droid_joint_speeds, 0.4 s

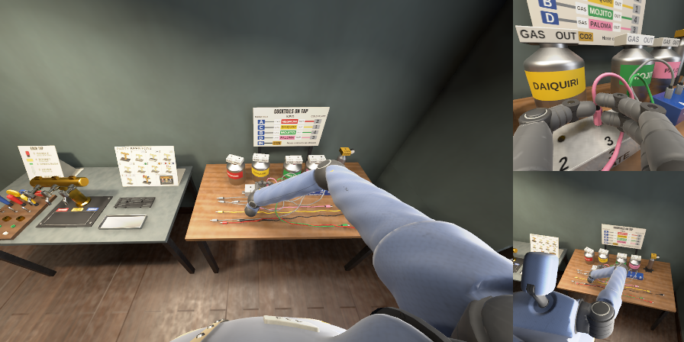R joints 65 13 -124 71 -33 -95 -99, 919 -148 85, 86 -49 -12, -50 -86 -7, 2, tips 0 -15 159, 15 4 161, -15 15 161. Torso joints 931. Base. Camera 139 -10 970, 72 -5 -70, -8 -100 0

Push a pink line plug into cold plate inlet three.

[-0.01, -0.03, -0.03, -0.06, 0.01, 0.03, 0.01, 1.00, 0.000, 0.005, -0.003, 0.000, -0.003, -0.003, 0.000, -0.005, -0.003, -0.001, 0.000, 0.000, 0.000]
